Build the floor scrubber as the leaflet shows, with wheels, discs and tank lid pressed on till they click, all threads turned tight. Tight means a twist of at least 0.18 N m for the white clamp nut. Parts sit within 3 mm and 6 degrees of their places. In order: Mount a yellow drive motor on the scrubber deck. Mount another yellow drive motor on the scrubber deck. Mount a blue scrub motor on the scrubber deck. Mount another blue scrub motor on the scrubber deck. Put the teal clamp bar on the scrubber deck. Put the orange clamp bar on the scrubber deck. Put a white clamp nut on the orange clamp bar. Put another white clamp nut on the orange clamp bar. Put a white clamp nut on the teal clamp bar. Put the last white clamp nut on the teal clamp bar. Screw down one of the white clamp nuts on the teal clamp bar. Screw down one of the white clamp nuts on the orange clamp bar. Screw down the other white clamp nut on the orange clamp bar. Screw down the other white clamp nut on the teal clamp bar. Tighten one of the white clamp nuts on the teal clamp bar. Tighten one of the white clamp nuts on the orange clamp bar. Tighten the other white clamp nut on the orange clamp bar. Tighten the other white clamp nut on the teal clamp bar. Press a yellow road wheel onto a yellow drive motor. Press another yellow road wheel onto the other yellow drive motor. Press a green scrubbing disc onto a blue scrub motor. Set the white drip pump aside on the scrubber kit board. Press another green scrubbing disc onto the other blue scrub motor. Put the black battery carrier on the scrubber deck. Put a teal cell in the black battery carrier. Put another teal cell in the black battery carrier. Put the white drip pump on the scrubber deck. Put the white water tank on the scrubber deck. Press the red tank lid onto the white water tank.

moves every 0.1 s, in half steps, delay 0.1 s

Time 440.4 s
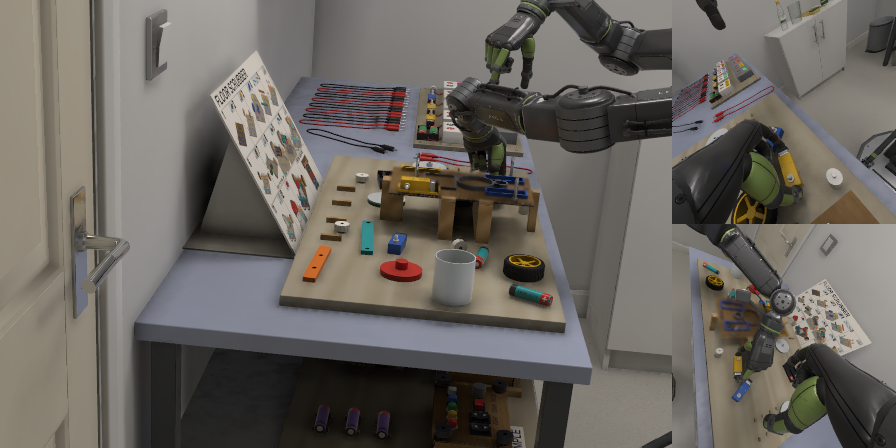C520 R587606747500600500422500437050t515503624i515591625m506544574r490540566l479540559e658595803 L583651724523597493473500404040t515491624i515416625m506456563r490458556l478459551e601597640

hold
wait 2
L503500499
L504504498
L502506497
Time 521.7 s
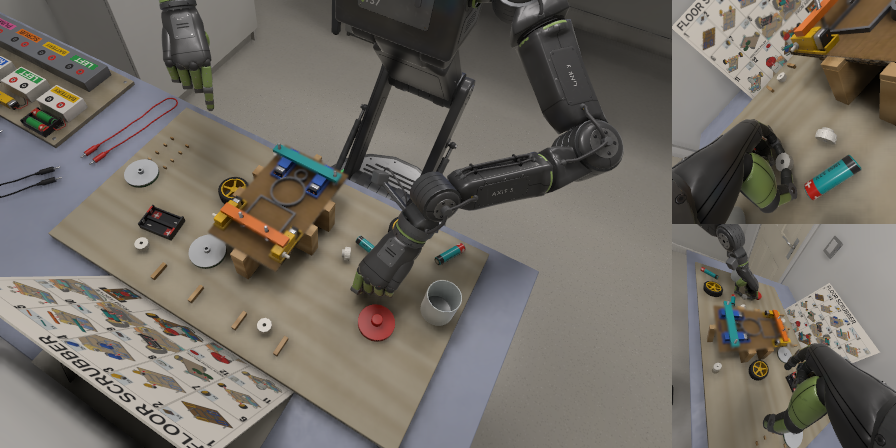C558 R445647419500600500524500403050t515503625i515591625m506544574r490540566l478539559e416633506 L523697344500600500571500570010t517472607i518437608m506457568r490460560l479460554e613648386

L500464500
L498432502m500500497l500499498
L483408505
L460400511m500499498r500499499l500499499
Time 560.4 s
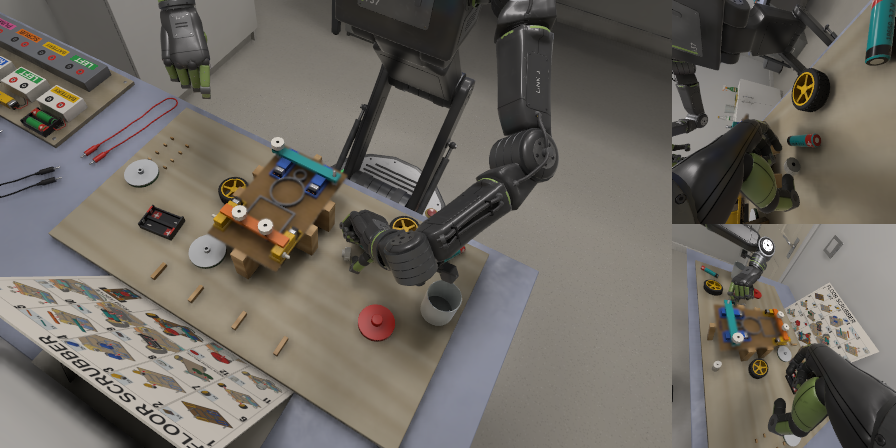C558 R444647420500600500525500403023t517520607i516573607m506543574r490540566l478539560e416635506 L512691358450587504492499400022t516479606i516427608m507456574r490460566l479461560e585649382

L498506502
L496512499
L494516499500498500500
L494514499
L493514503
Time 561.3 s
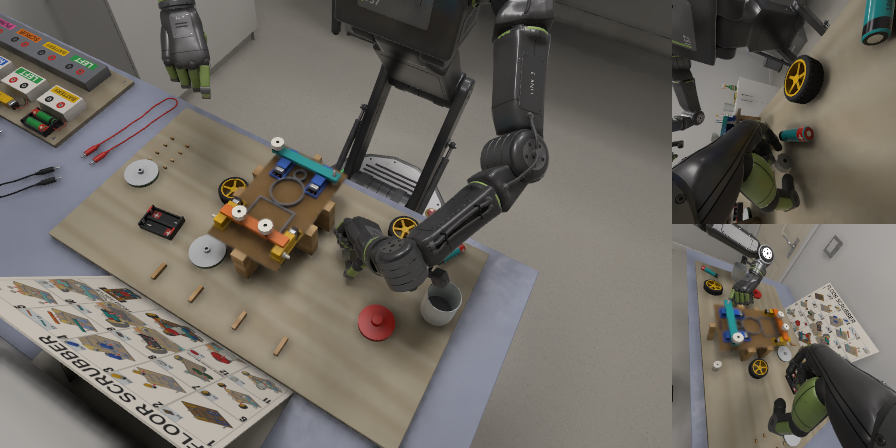C558 R444647420500600500525500403023t517520607i516573607m506543574r490540566l478539560e416635506 L510696358450587503493499400022t516479606i516427608m507456574r490460566l479461560e582651383

hold
Lt501495500i501505500
hold
Li501505500
Lt500498500i500505500
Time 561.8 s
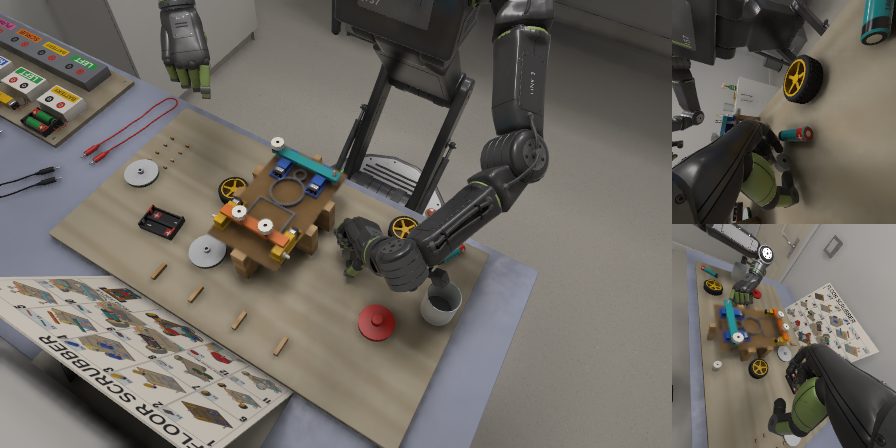C558 R444647420500600500525500403023t517520607i516573607m506543574r490540566l478539560e416635506 L510696358450587503493499400016t517475607i517431608m507456574r490460566l479461560e582651383

Li500505500
Lt500498500i500505500
Lt501497500i501505500
Lt500500499i500501500
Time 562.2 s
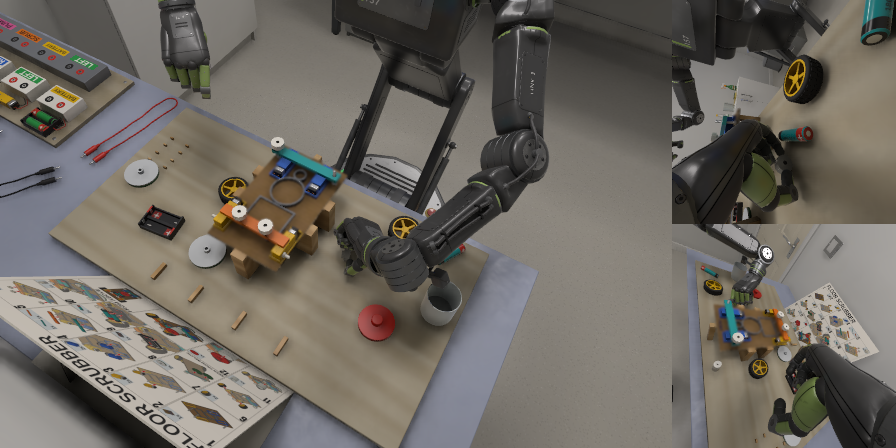C558 R444647420500600500525500403023t517520607i516573607m506543574r490540566l478539560e416635506 L510696358450587503493499400012t517473607i518437608m507456574r490460566l479461560e582651383

Lt500498498i501503498m500500499r500500499l500500499
Lt500494497i501506496m500500497r500500497l501500497
Lt500492498i501508496
Lm500500497r500500497l501499497
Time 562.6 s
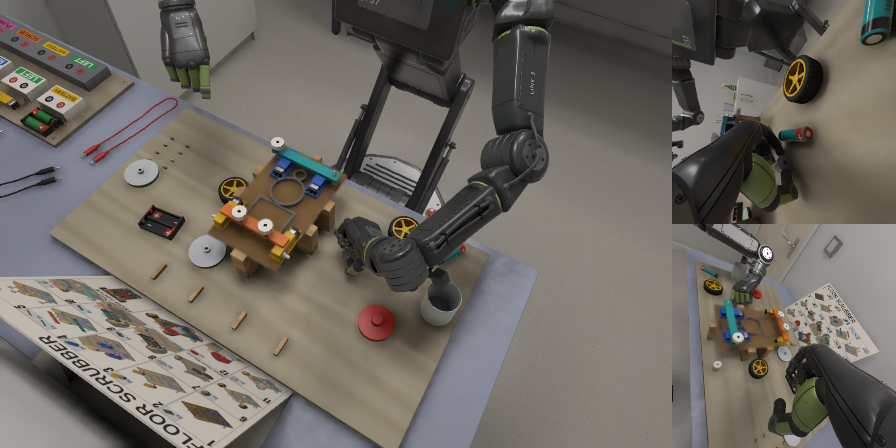C558 R444647420500600500525500403023t517520607i516573607m506543574r490540566l478539560e416635506 L510696358450587503493499400010t518472606i518437608m507456572r490460564l479461558e582651383

Lt501492497i502510496m500500497r500500497l501500497
Lm500500497r500500497l500500498
Li502510495m500500497r500500497l500500498
hold
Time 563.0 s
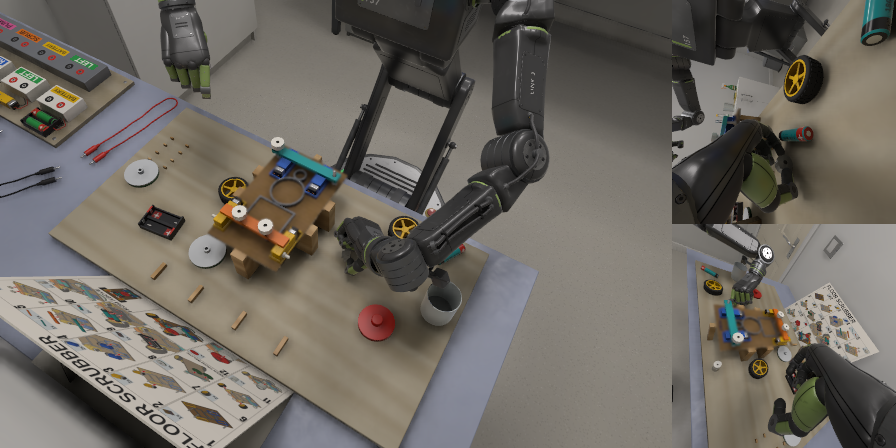C558 R444647420500600500525500403023t517520607i516573607m506543574r490540566l478539560e416635506 L510696358450587503493499400010t518471607i518437608m507456568r491460560l479461554e582651383

Lt500493497m500500497r500499497l500499498
hold
L502494502502498498500m500500497l500499498
L499466508507492493500r499499499
L496436513514486486500
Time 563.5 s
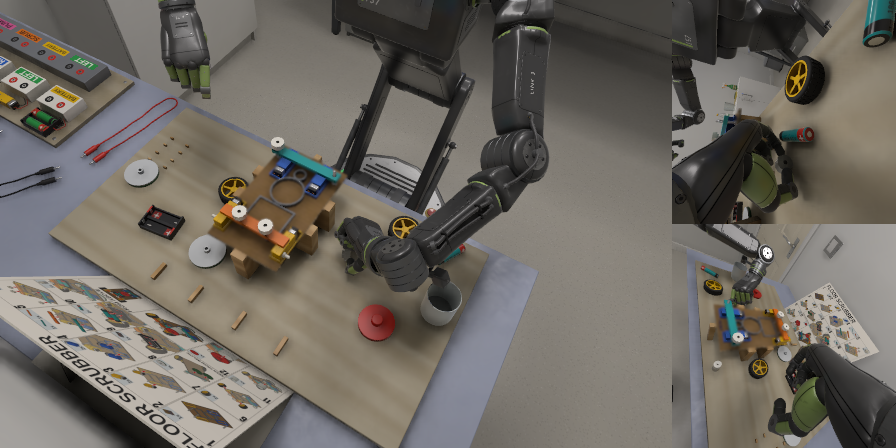C558 R444647420500600500525500403023t517520607i516573607m506543574r490540566l478539560e416635506 L510695358451587504494501400010t518471607i518437608m507456564r491459557l479460552e582651383

L494432523525474474500m500499499r499499499l500499499
L491444531534466465500
L488454535537462462500
L490462533537460460500r500498499e487488496
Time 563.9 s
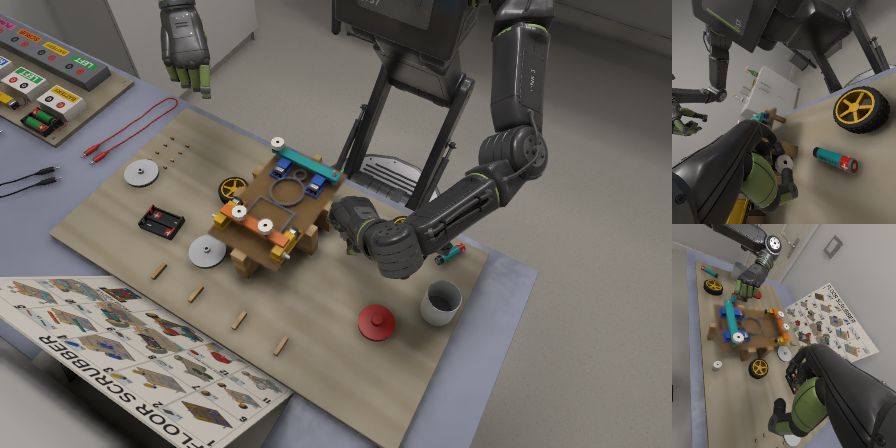C558 R444647420500600500525500403023t517520607i516573607m506543574r490540566l478539560e416635506 L509682364469594513517519403010t518471607i518437608m507455563r490458556l478459551e580647381

L490466533537460460500
L493468531537460460500
L492468533537460462500
L492468533537460462500
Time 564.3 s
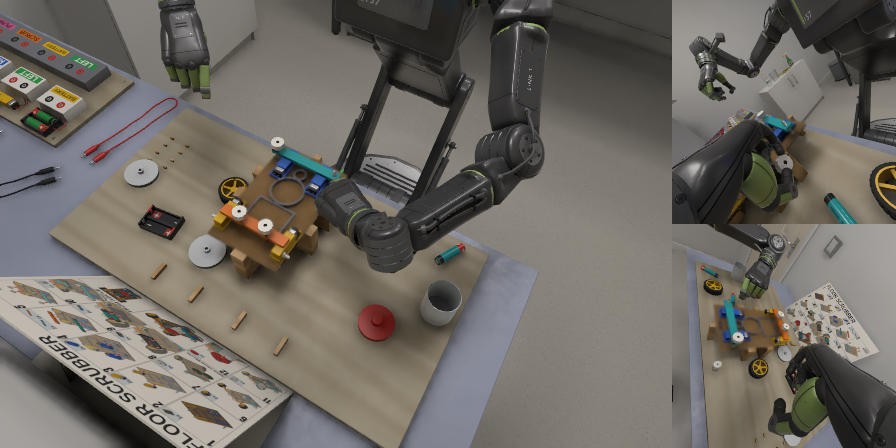C558 R444647420500600500525500403023t517520607i516573607m506543574r490540566l478539560e416635506 L507675371491594533551533421010t518471607i518437608m507455563r490457556l478458551e578646381

L493470531537460460500
L493470531537460460500
L495472532537460462500
L495472532537460462500e528506501
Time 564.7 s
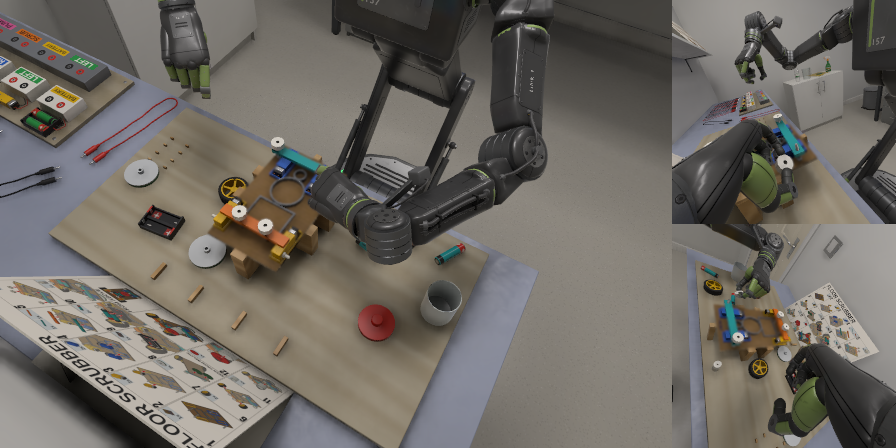C558 R444647420500600500525500403023t517520607i516573607m506543574r490540566l478539560e416635506 L506669379504582557581531450010t518471607i518437608m507455563r490457556l478458551e580648382

L495474530537462462500
L497476530534464465500
L497482528532466467500
L498488526529470470500
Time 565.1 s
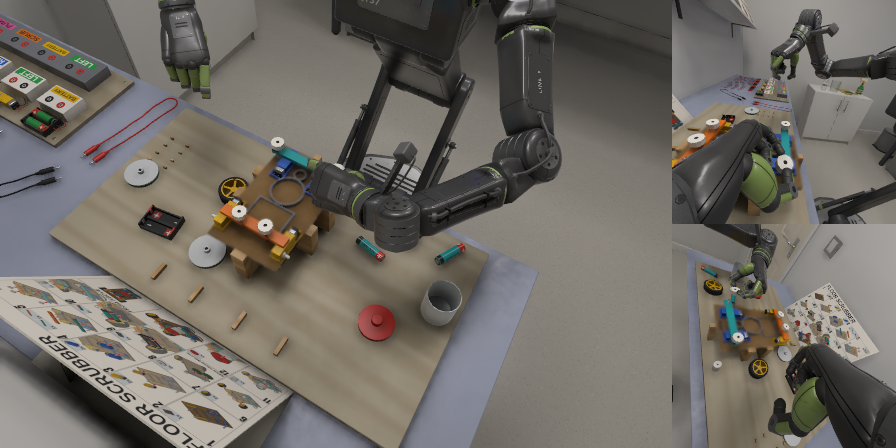C558 R444647420500600500525500403023t517520607i516573607m506543574r490540566l478539560e416635506 L505663386505563577597515482010t518471607i518437608m507455563r490457556l478458551e587650382

L499506520522476477500
L502520514515484484500
L503516509510492491500
hold
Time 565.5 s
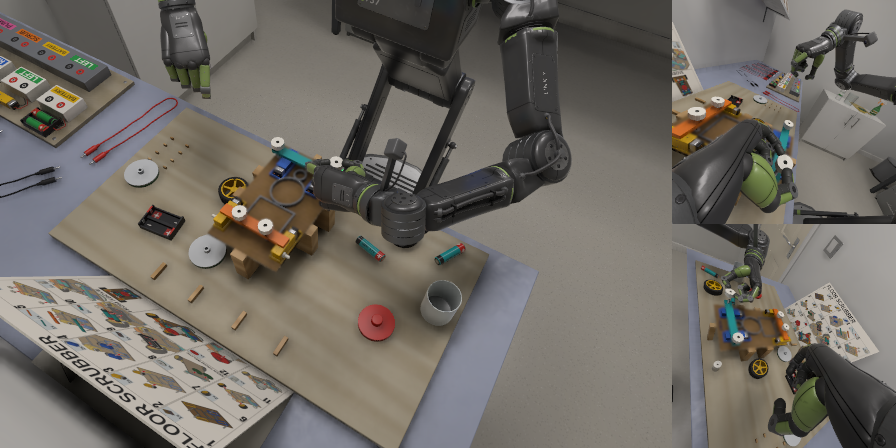C558 R444647420500600500525500403023t517520607i516573607m506543574r490540566l478539560e416635506 L504665390501550586600501498010t518471607i518437608m507455563r490457556l478458551e592652383

hold
L502498500
L500502500498500500500
L498504498496500499500t499493496
L498506498
L498508500
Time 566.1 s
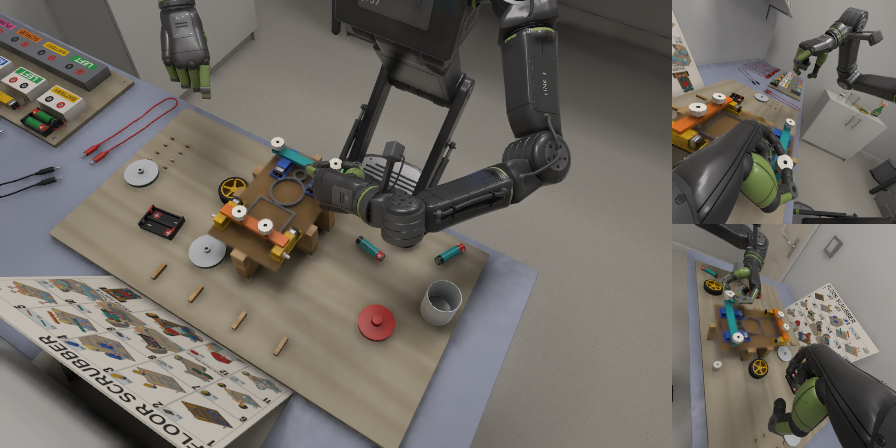C558 R444647420500600500525500403023t517520607i516573607m506543574r490540566l478539560e416635506 L504665390501551586600500499010t518471607i518437608m507455563r490457556l478458551e592653384

L500510502
L502510502
L502496502
hold
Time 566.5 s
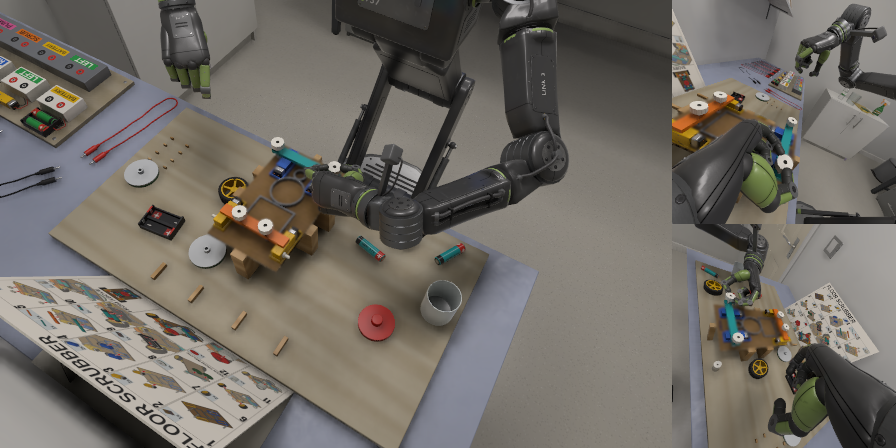C558 R444647420500600500525500403023t517520607i516573607m506543574r490540566l478539560e416635506 L503668390501551586600500499010t518471607i518437608m507455563r490457556l478458551e592653384

hold
hold
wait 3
L504500503
L504502503
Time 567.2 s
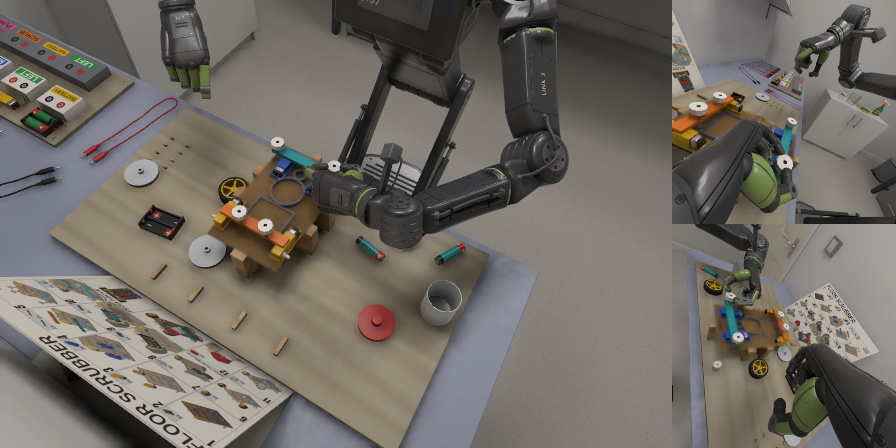C558 R444647420500600500525500403023t517520607i516573607m506543574r490540566l478539560e416635506 L503667390501551586600500499010t518471607i518437608m507455563r490457556l478458551e592653384

L504504501
L504504499500500498500
L504502503
L503500507
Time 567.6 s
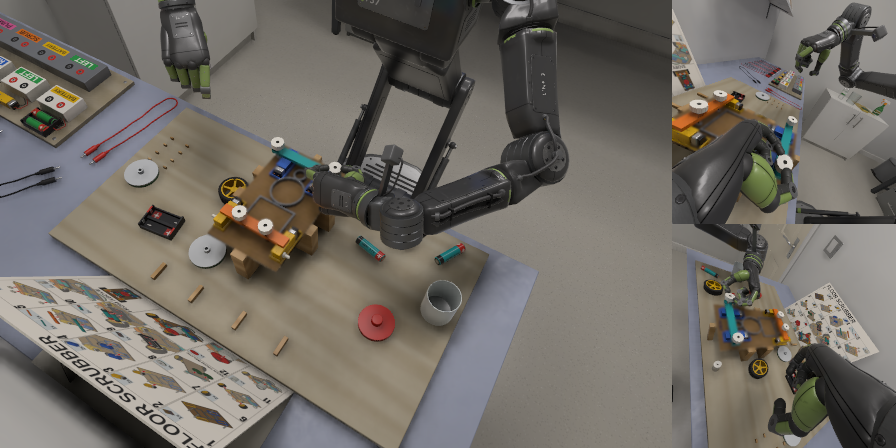C558 R444647420500600500525500403023t517520607i516573607m506543574r490540566l478539560e416635506 L504668390501551586600499499010t517471607i518437608m507455563r490457556l478458551e592653384

L504502503
hold
L500502500
L498502500
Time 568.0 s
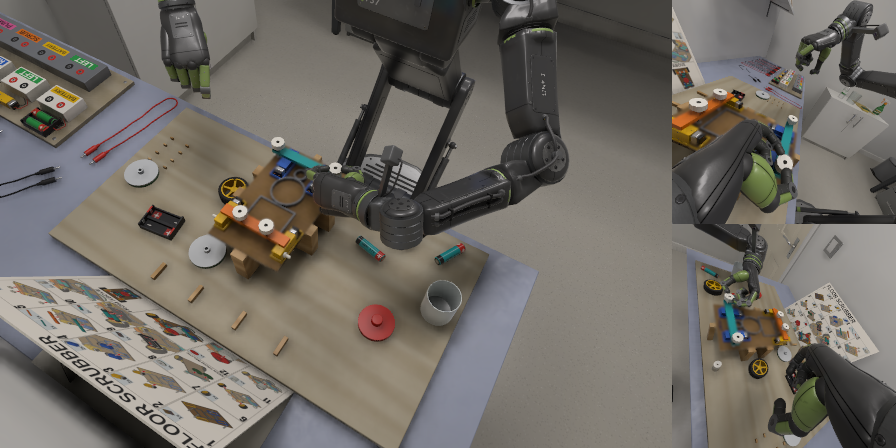C558 R444647420500600500525500403023t517520607i516573607m506543574r490540566l478539560e416635506 L504668390502551586600499499010t517471607i518437608m507455563r490457556l478458551e592654384

L500502500
L502502500
hold
hold
L502498500t499496498i501507497
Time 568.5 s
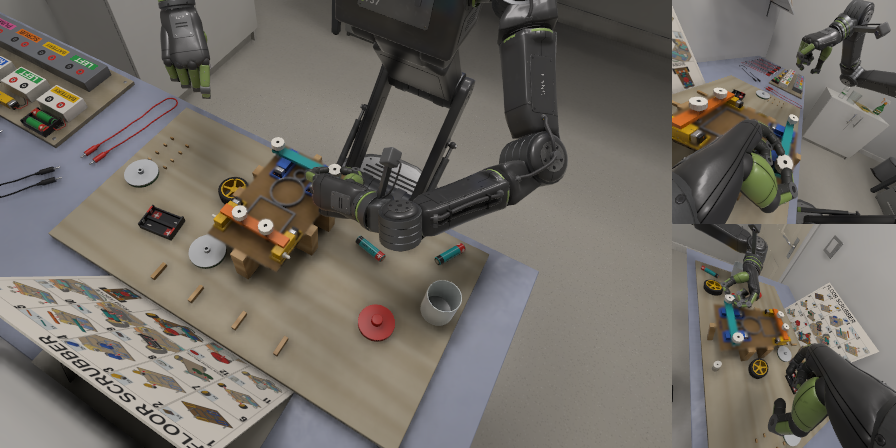C558 R444647420500600500525500403023t517520607i516573607m506543574r490540566l478539560e416635506 L503669390502551586600499499010t518471607i518437609m507455563r490457556l478458551e591654384

Lt500499499i500502499
Lt500502500i500498500
L500496498t500504500i500496500
L502490488t499507500i499492500m500500501r500501501l500500501
L502482476t499508500i499491499m500501505r500502504l500501504
L501480472t499504500i499495499m500500506r500501503l501503504
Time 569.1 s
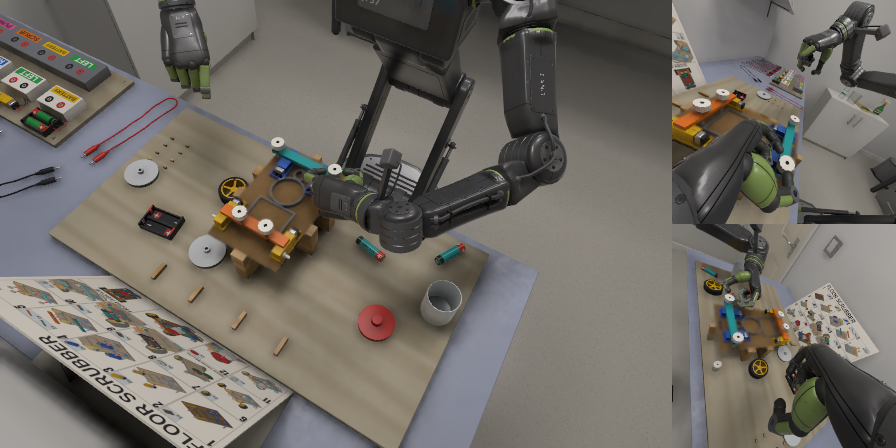C558 R444647420500600500525500403023t517520607i516573607m506543574r490540566l478539560e416635506 L503668388502551586600499499019t518477607i517430609m507455564r490457556l478458551e591653384

L502482476m500500506r500502506l500501504
L502488486m500500506r500501504l500500502
Lm500501505r500500504l500500502
Lr500500502
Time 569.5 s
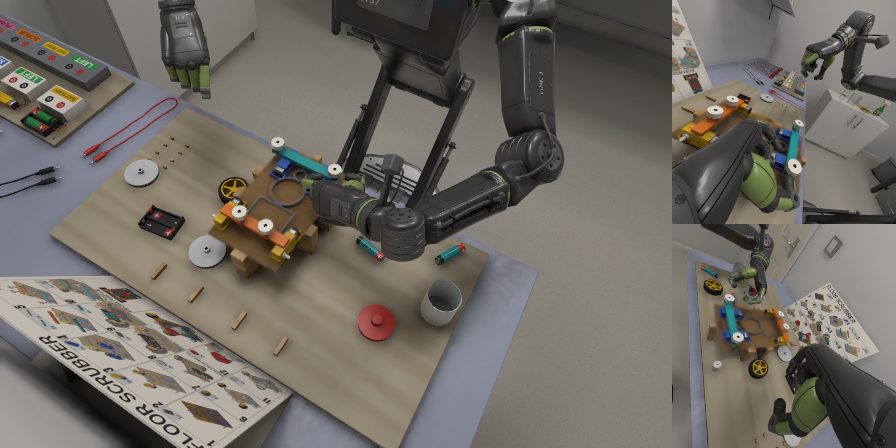C558 R444647420500600500525500403023t517520607i516573607m506543574r490540566l478539560e416635506 L503665383502551586600499499023t517480607i516427608m507456572r490459562l478460556e588651383

Lr500500502l501500502
Lr500500502
Lr500500502l501500502
hold
L502500502
Ll500500501
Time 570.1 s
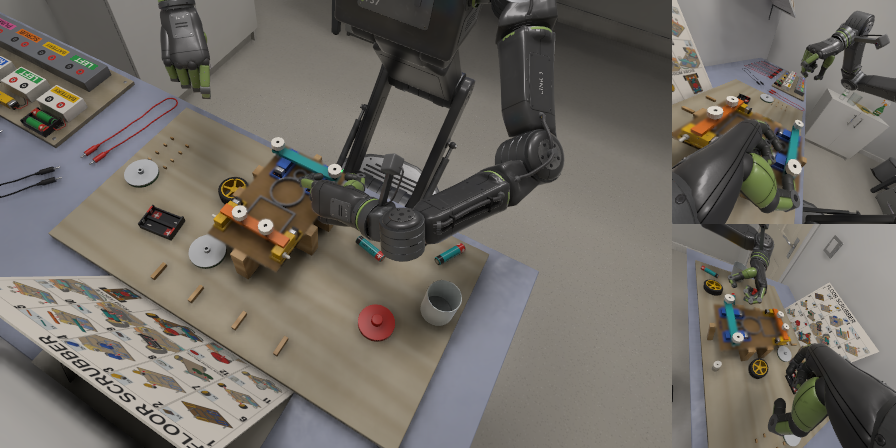C558 R444647420500600500525500403023t517520607i516573607m506543574r490540566l478539560e416635506 L503665383502551586600499499023t517480607i516427608m507456574r490459566l479461559e588651382

hold
hold
R505504483500508500500t501506500i501495500 L506496503490492496500t500495500i500505500
R511512461500516500500 L509496506481482491500
R514520443500522500500i500495500 L515494507474472486500i501505500
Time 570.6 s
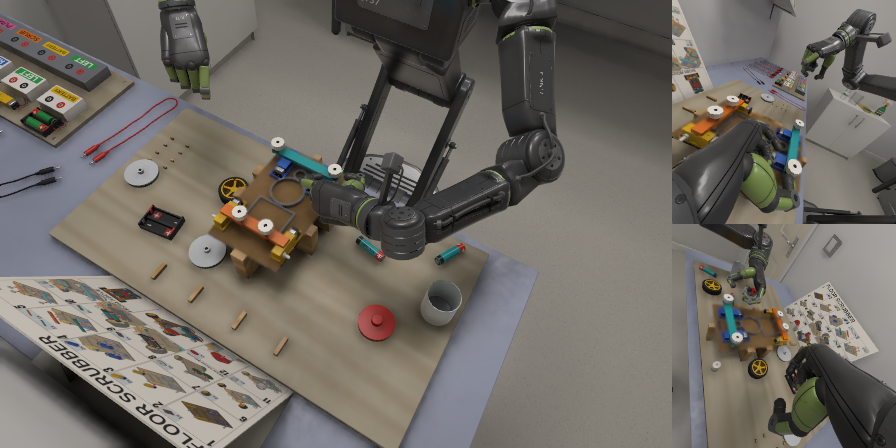C558 R444647418500600500522500403021t517521607i517572607m506543574r490540566l478539560e416635505 L503665384501553585600498501021t517479607i517428608m507456574r490459566l479461560e590651382

R515524434500528502500i501495500 L519494509466466482500t501498500i501505500
R516526426500530502500i501495500 L518492513461464479500i501505500
R517526424498532502500t500501499i501495500 L518492515461462477500t500498500i500505500
R515526423498532502500t500503499i500495500 L516492515461460477500t500497500i500505500
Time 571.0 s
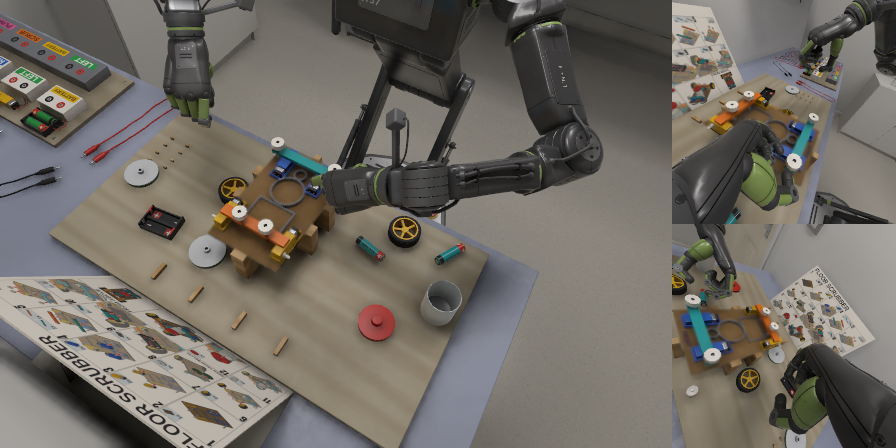C558 R447653404500600501503501400013t518526607i518565608m506543574r490540566l478539560e419638491 L506665385490572568596488526013t518474607i518435608m507456574r490459566l479461560e604645382

R515528423500532500500t500504500i500495500 L513492516461460477500t500496500i500505500
R515528423500532500500t500504500i500495500 L513494516461462477500t500496500i501505500
R515528421498534502500t500504500i501495500 L514496514461462477500t500496500i501505500
R515526423498532502500t500504500i501495500 L510498514463462480500t500496500i501505500
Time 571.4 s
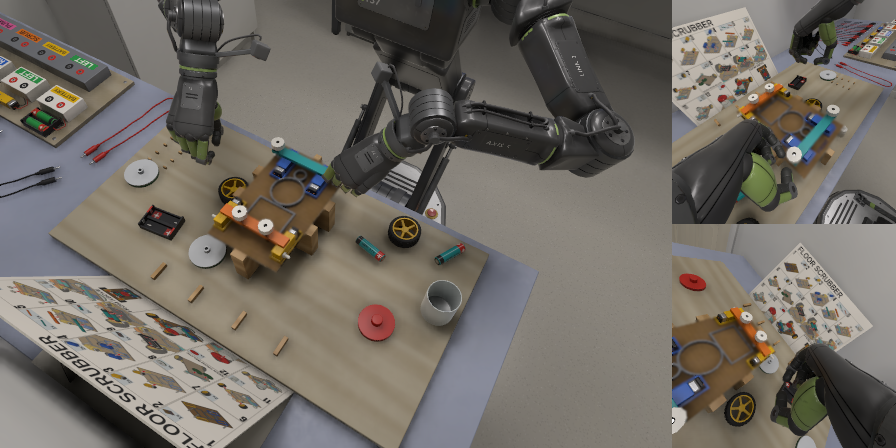C558 R450659387500600501480501402006t518530606i518559608m506543574r490540566l478539560e426641476 L509665387488590541581486556006t517470607i518441608m507456574r490459566l479461560e610637381

R514528425498532502500t500503500i501495500 L508500513464464482500t500496500i500505500
R512528431498530502500t500503500i500495500 L508504513466468482500t500496500i500505500
R510526439498526502500t500503500 L508510512470470483500t500496499
R507526457498518500500t500504500 L507522509478478486500t500496499
